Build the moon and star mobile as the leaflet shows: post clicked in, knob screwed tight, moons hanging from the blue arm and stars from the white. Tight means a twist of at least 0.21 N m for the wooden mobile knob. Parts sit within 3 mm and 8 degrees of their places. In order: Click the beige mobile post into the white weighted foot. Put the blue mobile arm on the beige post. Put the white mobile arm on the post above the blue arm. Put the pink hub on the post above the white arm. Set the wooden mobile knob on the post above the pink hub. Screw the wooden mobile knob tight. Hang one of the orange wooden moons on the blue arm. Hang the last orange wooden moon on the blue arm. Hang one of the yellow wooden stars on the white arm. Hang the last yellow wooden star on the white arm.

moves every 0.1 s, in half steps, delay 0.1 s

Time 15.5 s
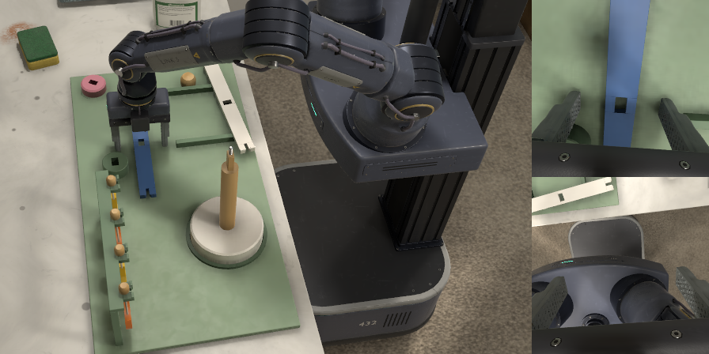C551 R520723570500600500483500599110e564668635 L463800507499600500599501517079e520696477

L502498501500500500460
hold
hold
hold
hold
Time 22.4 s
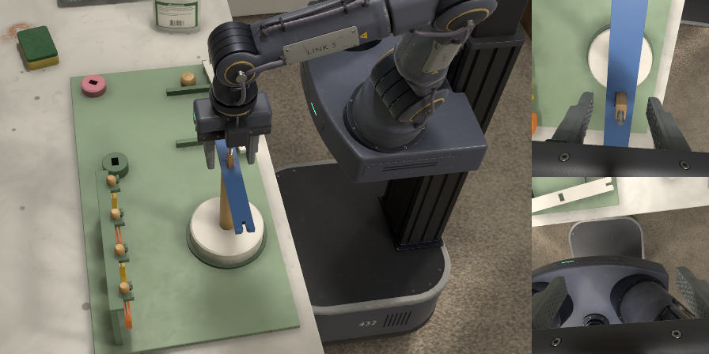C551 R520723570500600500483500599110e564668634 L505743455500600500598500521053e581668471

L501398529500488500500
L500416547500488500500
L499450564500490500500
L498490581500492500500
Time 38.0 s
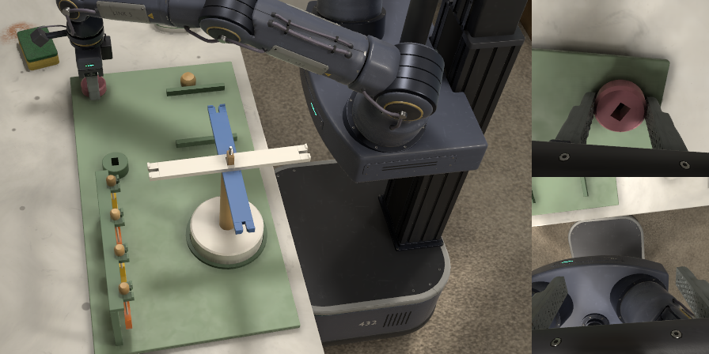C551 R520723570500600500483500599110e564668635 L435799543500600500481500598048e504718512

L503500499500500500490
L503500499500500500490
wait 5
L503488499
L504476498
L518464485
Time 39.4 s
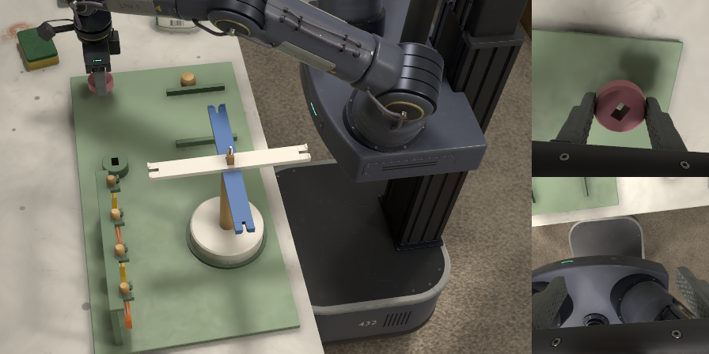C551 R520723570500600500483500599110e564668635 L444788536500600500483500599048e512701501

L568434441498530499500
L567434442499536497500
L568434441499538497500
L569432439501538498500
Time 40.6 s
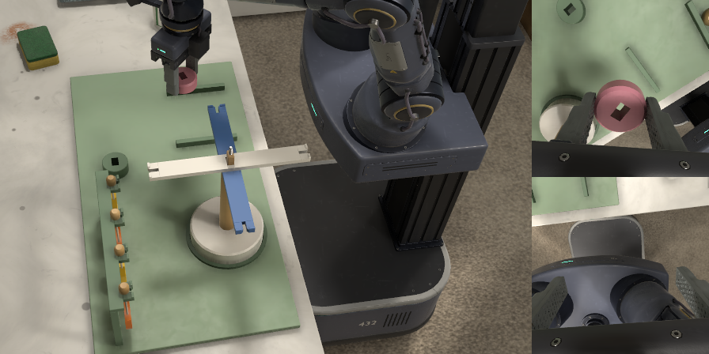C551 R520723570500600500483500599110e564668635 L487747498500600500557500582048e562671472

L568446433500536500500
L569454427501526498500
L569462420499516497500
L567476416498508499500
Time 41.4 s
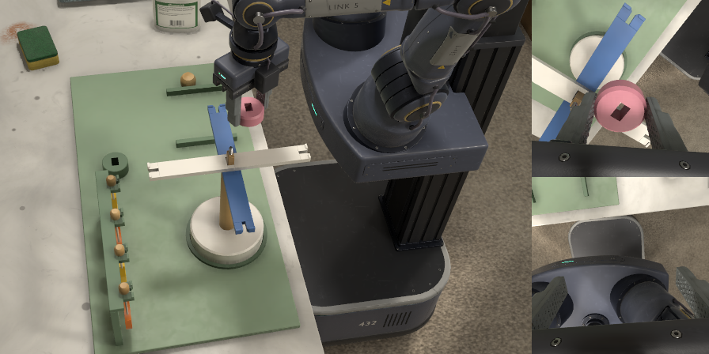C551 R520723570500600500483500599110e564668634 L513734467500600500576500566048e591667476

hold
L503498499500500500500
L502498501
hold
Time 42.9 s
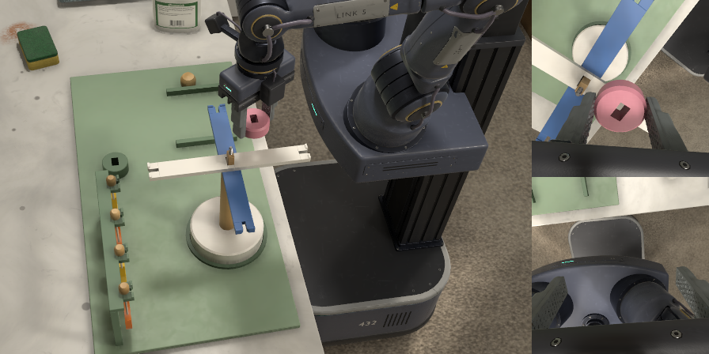C551 R520723570500600500483500599110e564668635 L512735463500600500576500566048e588667475

L460506462
L467516469
L481524484
L494528494
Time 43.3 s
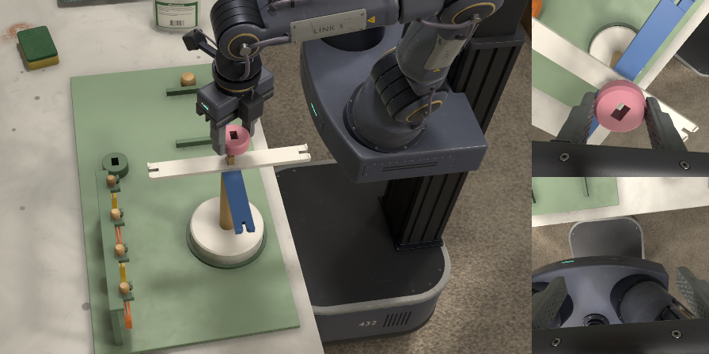C551 R520723570500600500483500599110e564668635 L505738456500600500575500566048e581668471

L501530498
L502530501
L502526501
L502520501
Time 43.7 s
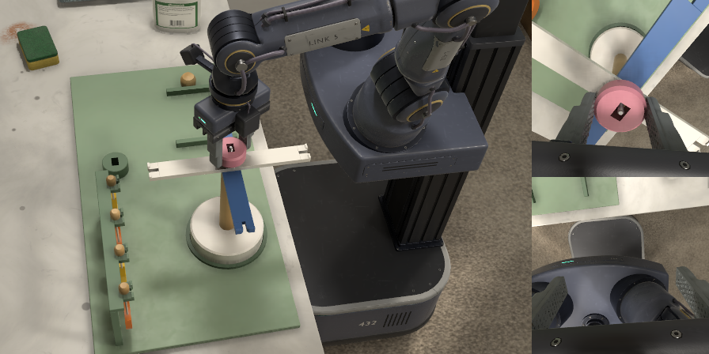C551 R520723570500600500483500599110e564668635 L505745456500600500575500566048e579668471

L503512502
hold
L502500501
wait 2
L502500501500500500514
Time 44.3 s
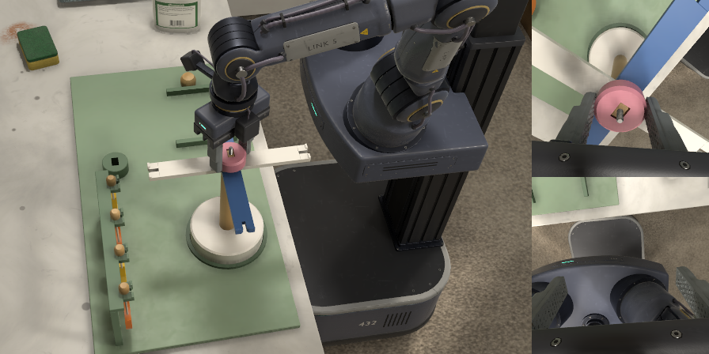C551 R520723570500600500483500599110e564668634 L505746456500600500575500566048e579668471

hold
hold
hold
hold
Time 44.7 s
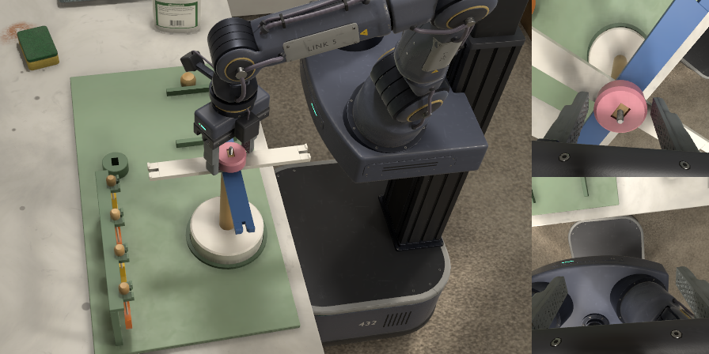C551 R520723570500600500483500599110e564668635 L505747456500600500575500566062e579669471

hold
L502490501
L502476501
L496468507500494500500
L485470517500484500500
L471478534500468500500
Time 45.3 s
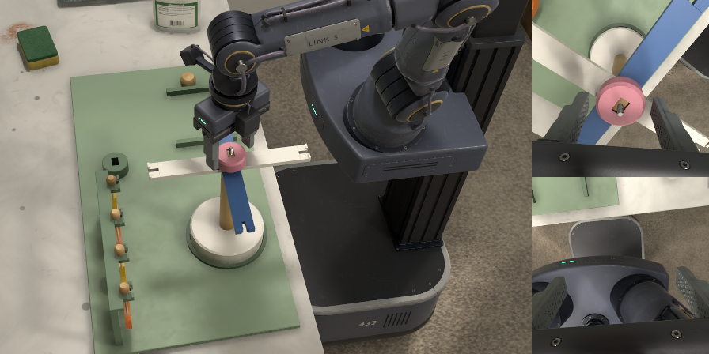C551 R520723570500600500483500599110e564668635 L504742457500600500573500568062e579668471

L455484552500454500500
L448492567500444500500
L451500573500442500500
L455508578500440500500
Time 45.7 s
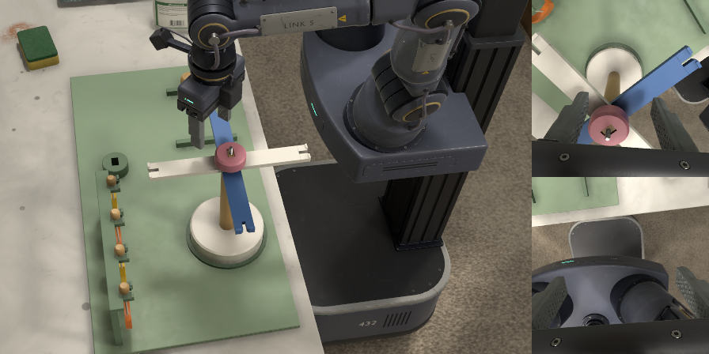C551 R520723570500600500483500599110e564668635 L494740468501600500546500589062e570670470

L463516578500440500500
L472524579499440502500
L479530578499440502500
L486536578502440501500
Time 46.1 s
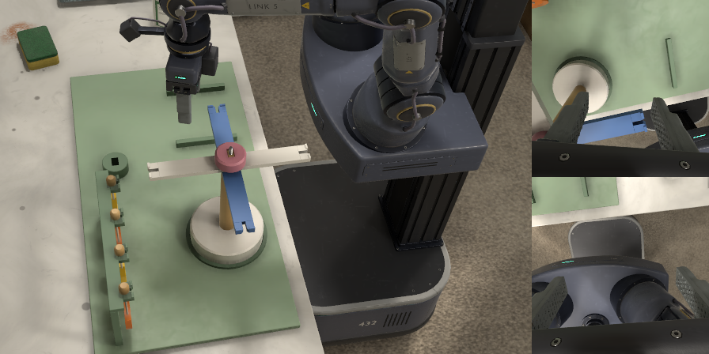C551 R520723570500600500483500599110e564668635 L486744485501600499503501600062e561671473

L489540577502440501500
L493544578500440500500
L497546575500440500500e465506519
L500548574501440503500
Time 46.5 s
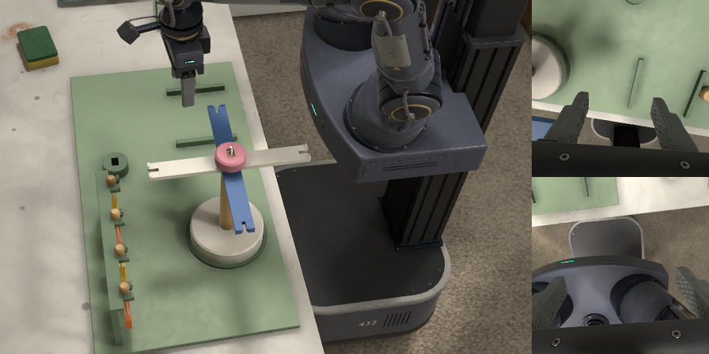C551 R520723570500600500483500599110e564668635 L484753501501600499460501592062e553672477

L501548573501440503500
L503548572500440500500
L502550574500440500500
L503550572502440501500
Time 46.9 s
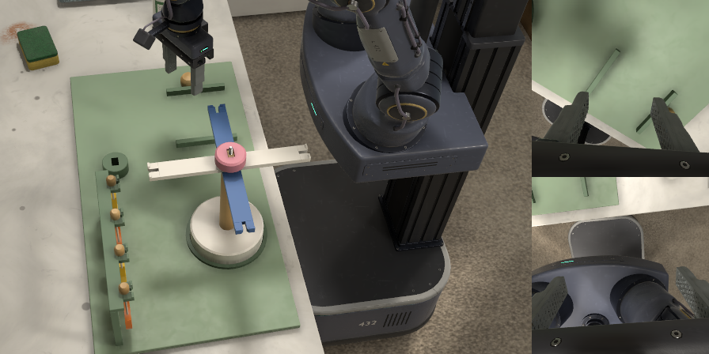C551 R520723570500600500483500599110e564668635 L483764517501600500425501566062e545673485

L503550572502440501500
L503550572500440500500
L503550572499440502500
L502550571501442503500
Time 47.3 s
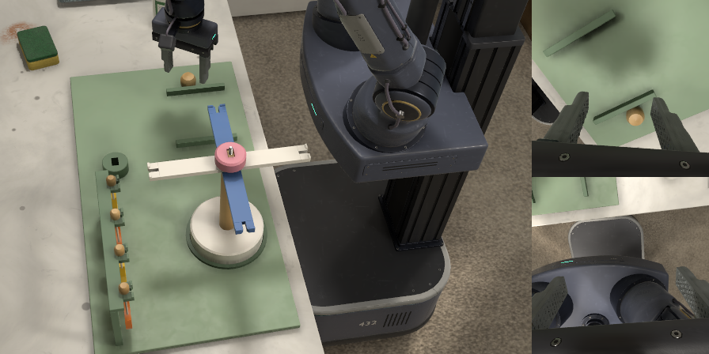C551 R520723570500600500483500599110e564668635 L483775532501600500404501527062e538675497

L503548569502442501500
L504544563500448500500
L503534549500460500500
L503520530501474503500
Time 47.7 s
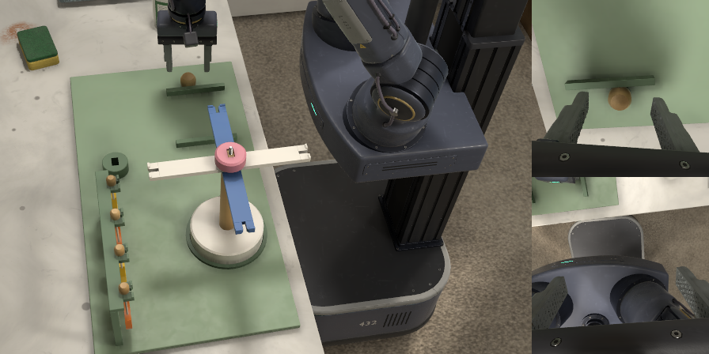C551 R520723570500600500483500599110e564668635 L484785546501600500401501488062e532679510

L501506510
L502500501500498500500
hold
hold
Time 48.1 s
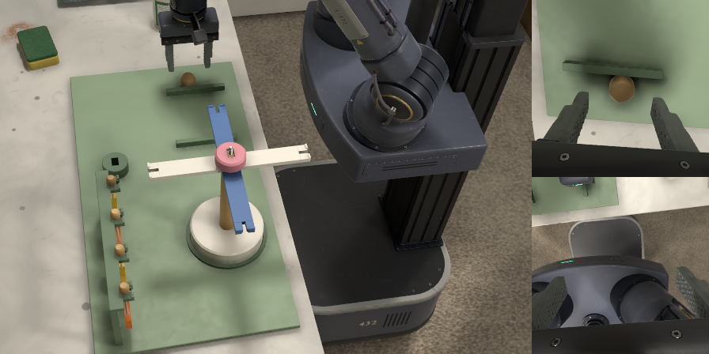C551 R520723570500600500483500599110e564668635 L484787549500600500402500480062e532679512

L503508499
L500520500
L498534499
L498542499502502501500e476520504
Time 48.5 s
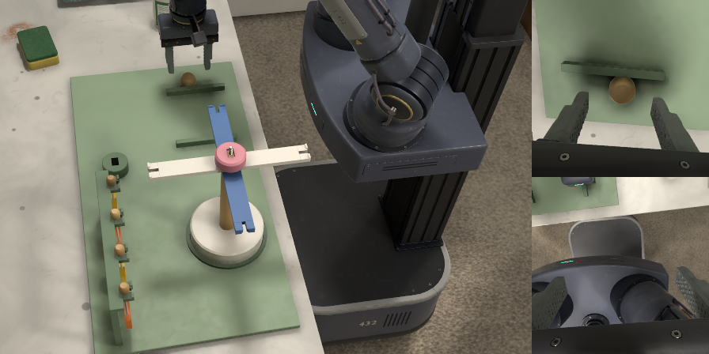C551 R520723570500600500483500599110e564668635 L483790549500600500402500480062e530681513

L500540500e477520503
L502530501
L503518499
L501510498
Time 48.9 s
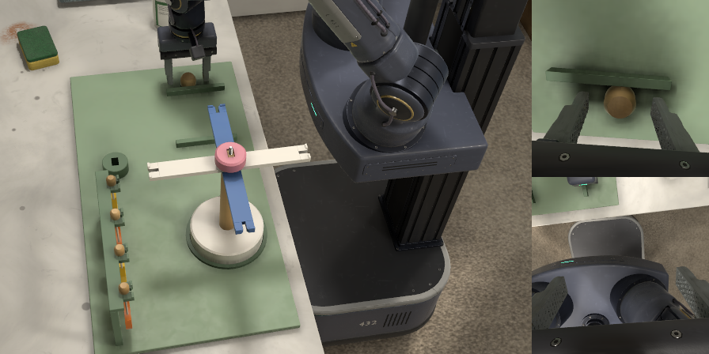C551 R520723570500600500483500599110e564668635 L483798549500600500402500481062e527684514

hold
hold
hold
hold
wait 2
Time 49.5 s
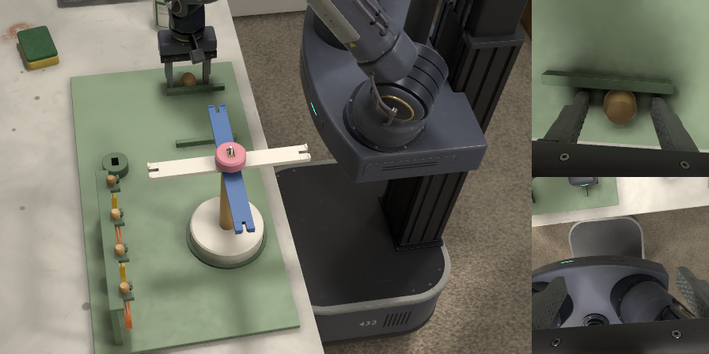C551 R520723570500600500483500599110e564668635 L483799549500600500402500481062e526685514

L504498498
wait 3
L501498498500500500460
L501498498500500500460
L500498500500500500460
L502500501
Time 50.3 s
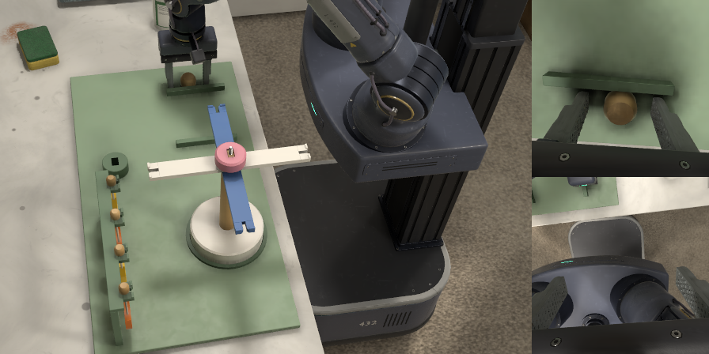C551 R520723570500600500483500599110e564668635 L483799549500600500402500481060e526685514

L503500499500500500460
L503498499500500500462
hold
hold
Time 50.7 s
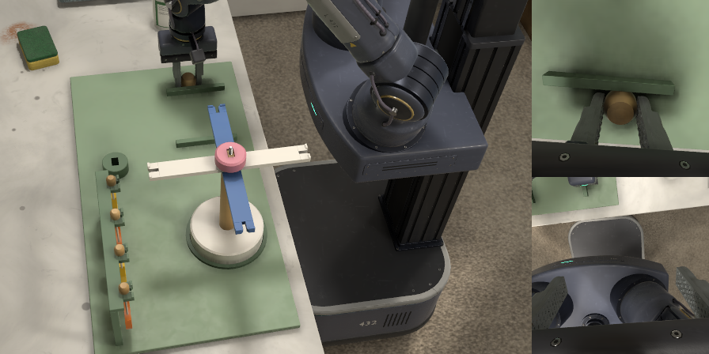C551 R520723570500600500483500599110e564668635 L483799549500600500402500481031e526685514

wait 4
L501488498
L503476495500498500500
L507462481500490500500
L514450462500478500500
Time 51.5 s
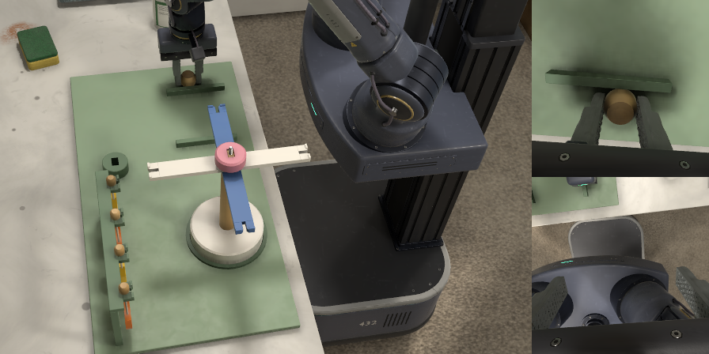C551 R520723570500600500483500599110e564668635 L483795549500600501402500480031e529682512

L519432441498468499500
L522422432500462500500
L524420428500460500500
L525418424498458499500
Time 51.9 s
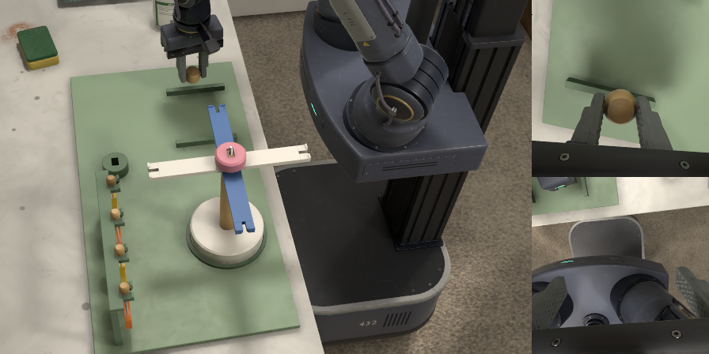C551 R520723570500600500483500599110e564668635 L487781536500600501410500457031e542673503

L525418424498458499500
L523422423498458499500
L523424423498458499500
L524422421500458500500
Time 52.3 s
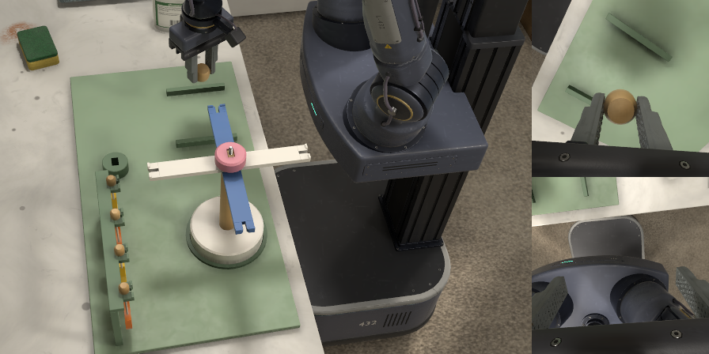C551 R520723570500600500483500599110e564668635 L492764520500600500428500431031e557667493

L526424422500460500500
L526426418498458499500
L526434413498458499500
L527442409498460499500
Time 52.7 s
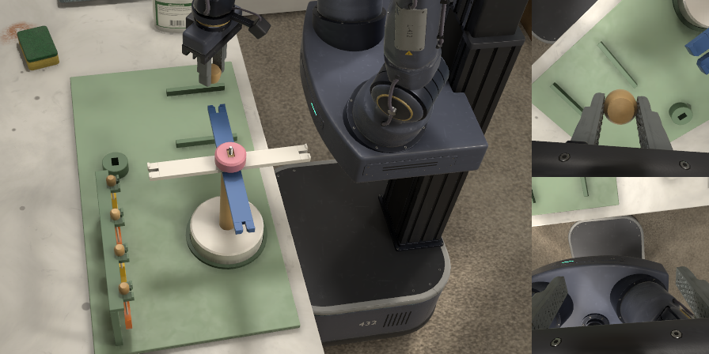C551 R520723570500600500483500599110e564668634 L497748503500600501452500412031e571665484

L527454404498464499500
L527462400500470500500
L529466396500482500500
L529472401
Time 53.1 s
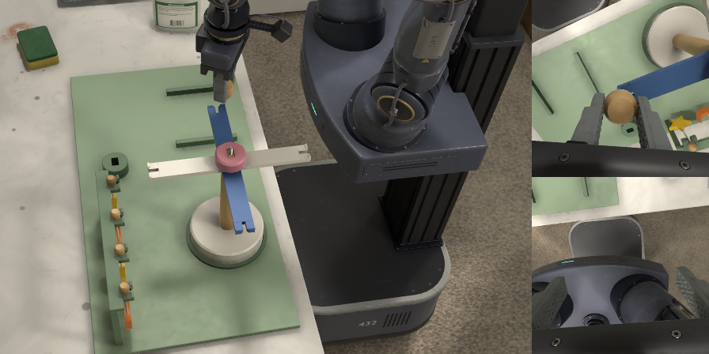C551 R520723570500600500483500599110e564668635 L503739482500600501475501403031e581666477

L522478420
L516486442
L509492470
hold
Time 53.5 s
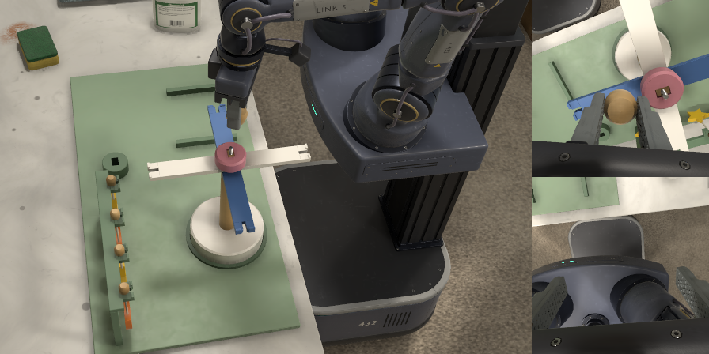C551 R520723570500600500483500599110e564668635 L507735466500600501476501403031e584666476

L502498501
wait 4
L501500503
hold
hold
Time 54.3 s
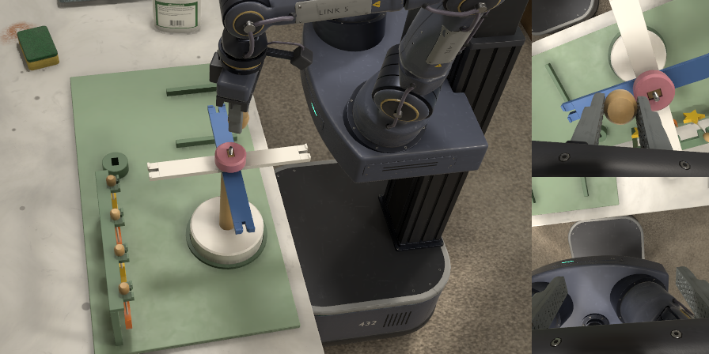C551 R520723570500600500483500599110e564668634 L507735466500600500476500403031e584666476

L502498501
hold
L500498493498500496500
L498500480496498488500
L495502466493496480500
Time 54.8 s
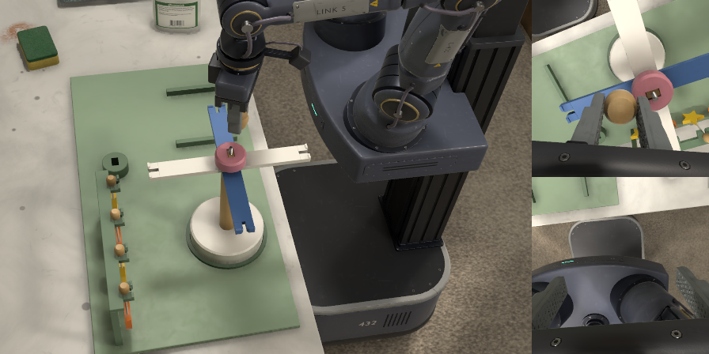C551 R520723570500600500483500599110e564668635 L507735464504600499476500403031e581666477

L491502453490494473500
L492504455490496473500
L497508475495498485500
L502508489497498493500
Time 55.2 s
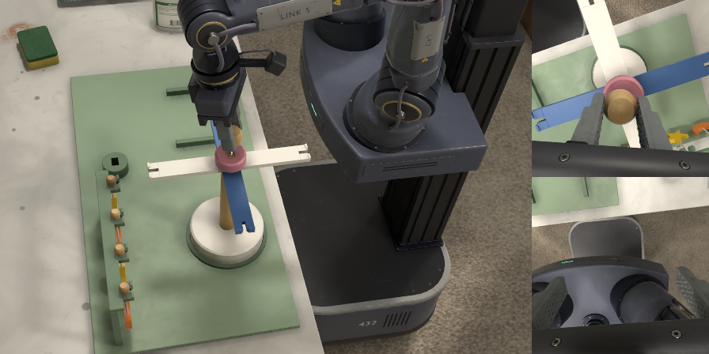C551 R520723570500600500483500599110e564668635 L505736456521598494479499402031e568667480

L504502498498500499500
hold
hold
hold
L501502503
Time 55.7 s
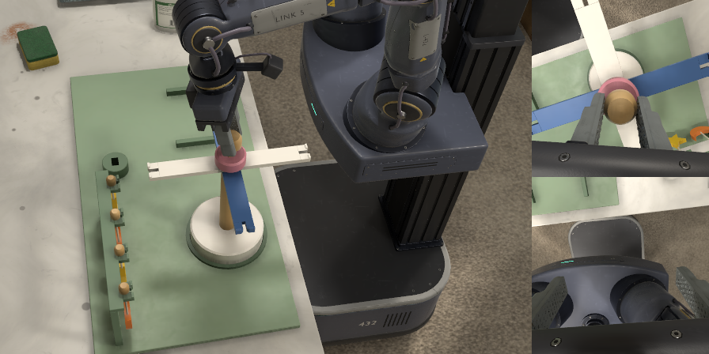C551 R520723570500600500483500599110e564668635 L505737455521598494479498402031e567667480

L501506503
L502512501
L502516501
L502514501
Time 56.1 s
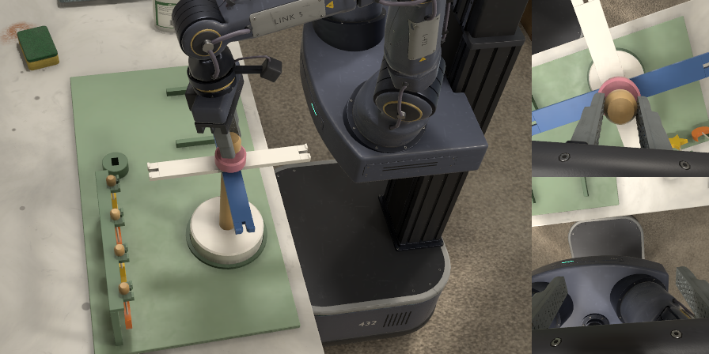C551 R520723570500600500483500599110e564668634 L505739456521598494479498402031e567667480

L502508501
hold
L502502501
hold
hold
L502502501500500500514
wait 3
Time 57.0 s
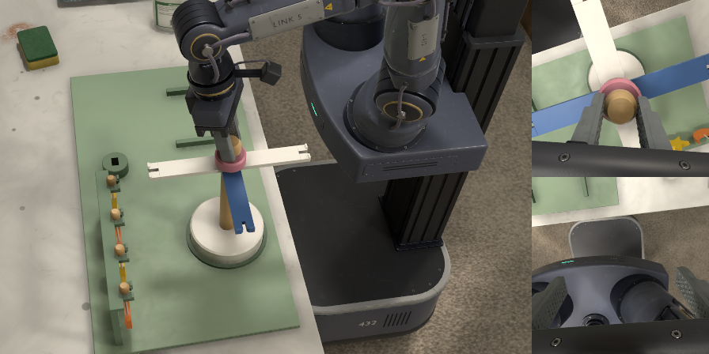C551 R520723570500600500483500599110e564668635 L505740456521597494479498402031e566667480

hold
hold
L502498501502500508500
L502498501505500519500
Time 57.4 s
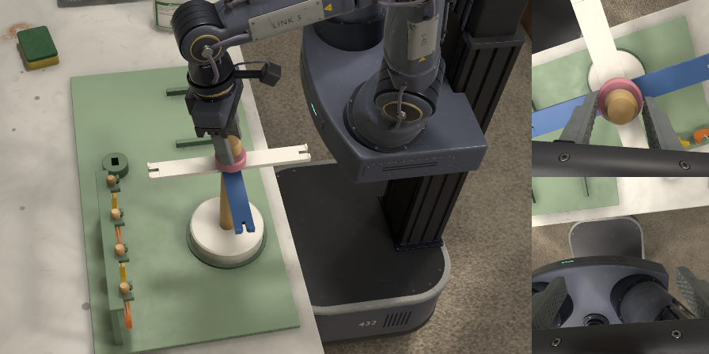C551 R520723570500600500483500599110e564668635 L505741456521598494479498402045e567667480

L501496503508500526500
L498496503509500528500
L499498502507500523500
L502498501
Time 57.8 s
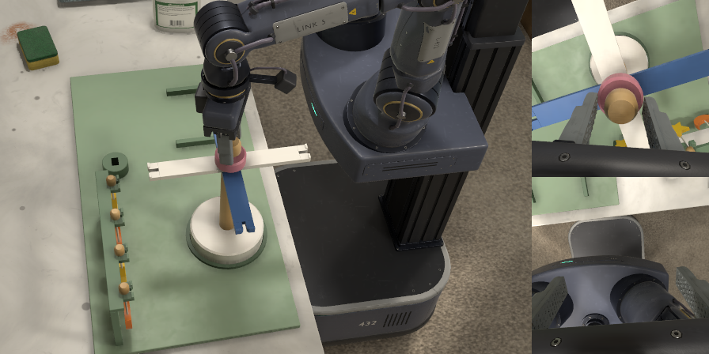C551 R520723570500600500483500599110e564668635 L505740456503600499479500402045e578666477

hold
hold
L502498501500500500460
L502498501500500500460
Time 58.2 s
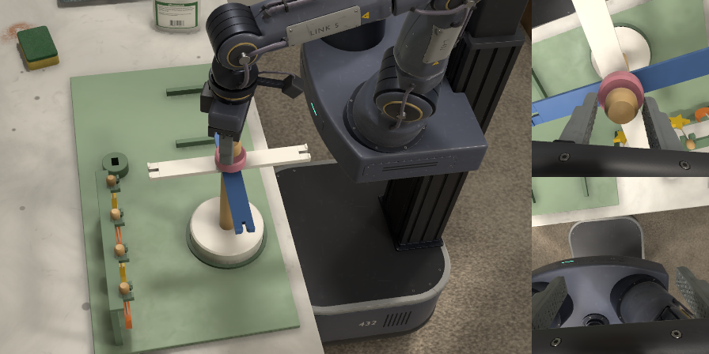C551 R520723570500600500483500599110e564668634 L505740456500600500479500402045e578666477

L502498501500500500460
hold
L502500501500500500469
hold
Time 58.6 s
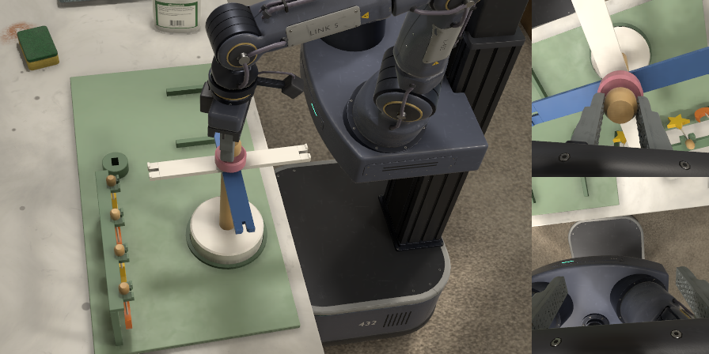C551 R520723570500600500483500599110e564668634 L504740456500600500479500402031e578666477

L502500501500524500500
L502500501500566500500
L502500501500596500500
L502500501500604500500
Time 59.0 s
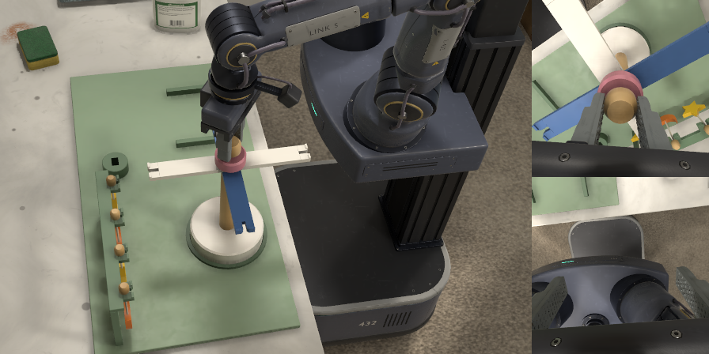C551 R520723570500600500483500599110e564668635 L504740456500600500441500419031e578666477

L502500501502606501500
L502500501502610501500
L502500501500610500500
L500500500500610500500
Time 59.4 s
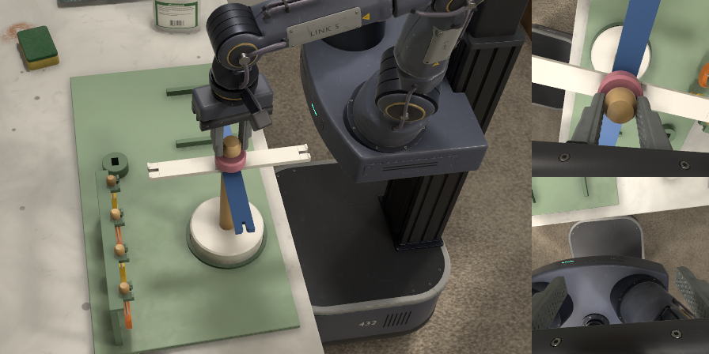C551 R520723570500600500483500599110e564668635 L505740456500600500401500485031e579666476

L500500500500606500500
L500500500500606500500
L500500500500608500500
L500500500500608500500
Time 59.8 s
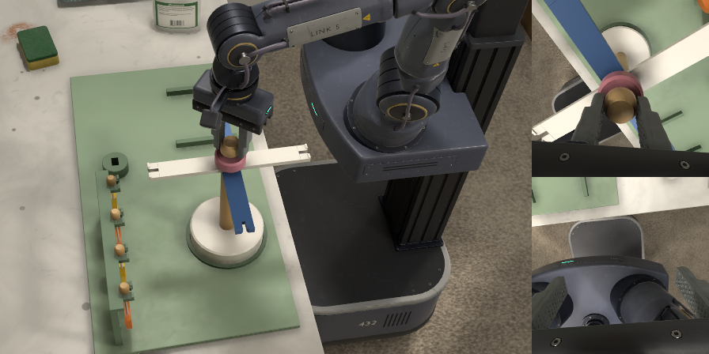C551 R520723570500600500483500599110e564668635 L505740456500600500420500560031e579667475

L500500500500608500500
L497500501500608500500
L497500501500606500500
L499500502500600500500
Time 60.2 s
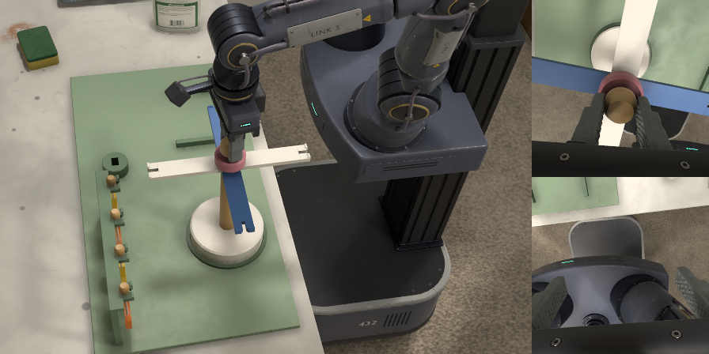C551 R520723570500600500483500599110e564668634 L505740456500600500488500599031e579667475

L499500502500598500500
L499500502502604501500
L498500503502608501500
L498500503500608500500
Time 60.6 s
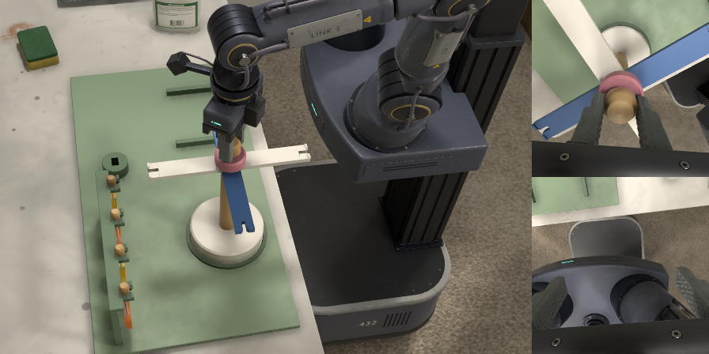C551 R520723570500600500483500599110e564668634 L505740456500600500558500581031e579667475

L498500503500610500500
L498500503502610501500
L500500504502608501500
L500500504500608500500
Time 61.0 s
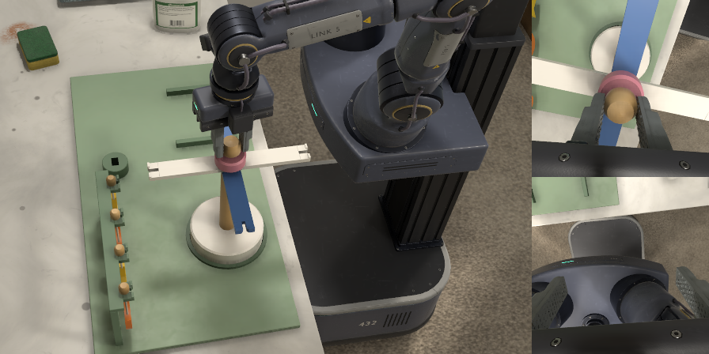C551 R520723570500600500483500599110e564668634 L505740455500600500599500513031e579667474

L500500504500606500500
L500500504500608500500
L500500504500608500500
L501500505500608500500
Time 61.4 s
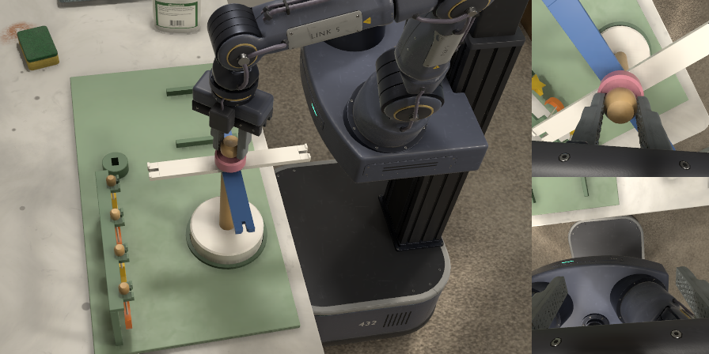C551 R520723570500600500483500599110e564668634 L505740456500600500579500439031e579667474

L502500504500584500500
L502500504500542500500
hold
hold
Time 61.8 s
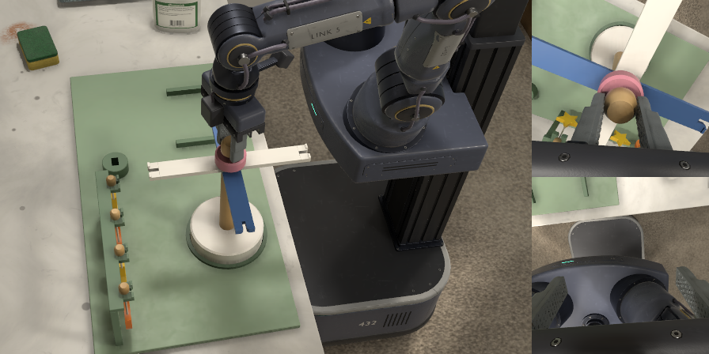C551 R520723570500600500483500599110e564668635 L505740456499600500550500413031e580667474

hold
L502500504500498500515
L502500504500498500510
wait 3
L502498501500500500500
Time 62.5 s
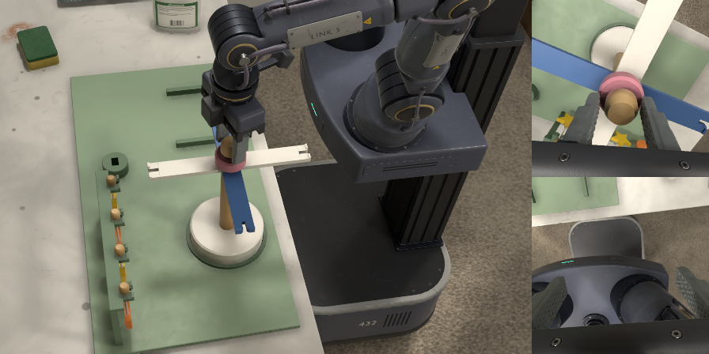C551 R520723570500600500483500599110e564668635 L505741456500600500550500414041e580667474

L502498501500476500500
L502498501500432500500
L502498501500400500500
L502498501500392500500
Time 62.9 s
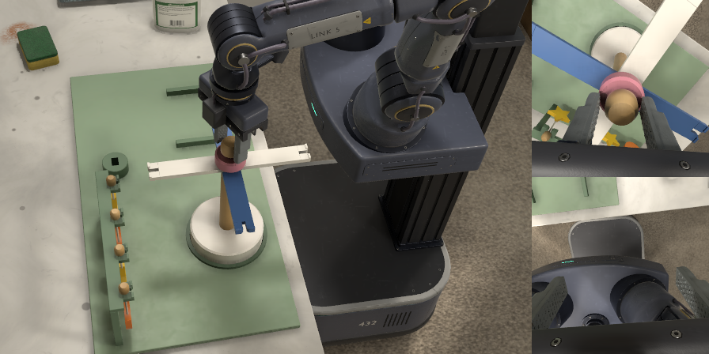C551 R520723570500600500483500599110e564668635 L505741456500600500575500434041e580667474

L502498501500390500500
L502498501500390500500
L502498501500388500500
L500500500500390500500
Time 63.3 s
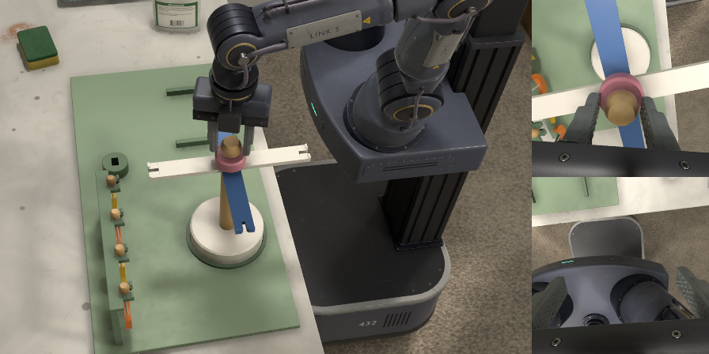C551 R520723570500600500483500599110e564668635 L505740456500600500599500510041e579667474

L501500498500388500500
L502498501500388500500
L503498502499390502500
L502498501500388500500
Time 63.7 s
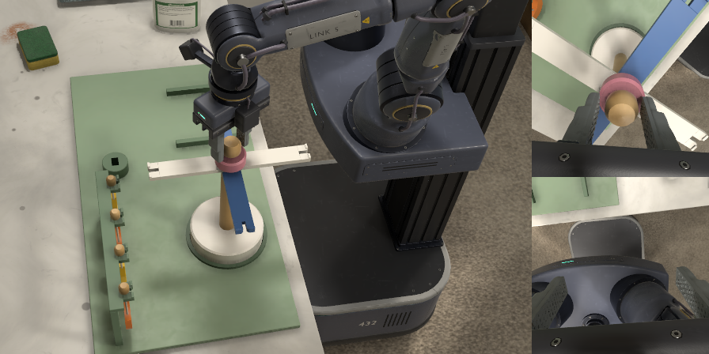C551 R520723570500600500483500599110e564668634 L504740456500600500560500580041e579667474

L503498499500388500500
L502498501500390500500
L502500501500394500500
L502500501500396500500
